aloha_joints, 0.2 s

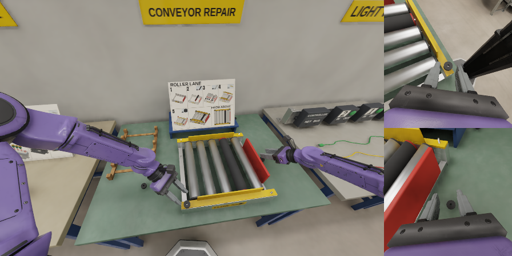R joints 111 69 34 85 -6 -30 104, 585 -403 70, 56 47 -68, 64 -77 0, 43. L joints 135 25 21 127 29 -40 61, 314 55 137, -33 -66 -68, -89 45 0, 38. Torso joints 765. Base. Camera 132 3 685, 72 3 -69, 4 -100 0
[2.355, 0.444, 0.369, 2.216, 0.504, -0.702, 1.058, 0.41, 1.938, 1.202, 0.585, 1.478, -0.108, -0.524, 1.815, 0.46, 0.765, 0.000, 0.000, 0.000]

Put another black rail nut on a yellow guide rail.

[2.355, 0.444, 0.369, 2.216, 0.504, -0.703, 1.058, 0.41, 1.804, 1.182, 0.668, 1.429, -0.033, -0.510, 1.715, 0.46, 0.765, 0.000, 0.000, -0.001]
